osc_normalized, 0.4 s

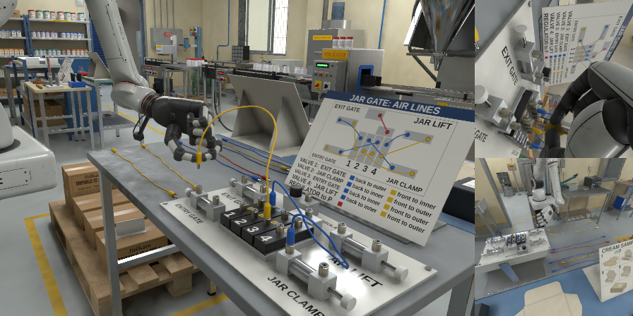R 480 -164 130, -32 -83 -45, 93 -36 0, 0, tips 25 51 155, 26 78 157, 10 64 87, -14 62 78, -32 60 71. Base. Camera -2 -849 390, 63 72 -29, 76 -65 2

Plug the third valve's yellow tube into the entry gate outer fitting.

[-0.005, 0.001, -0.204, -0.083, -0.042, -0.002, 1.00, 0.000, 0.000, 0.000, 0.000, 0.000, 0.000, 0.000, 0.000, 0.010, 0.006, -0.006, 0.011, 0.003, 0.001, 0.006, 0.000, 0.000, 0.000]
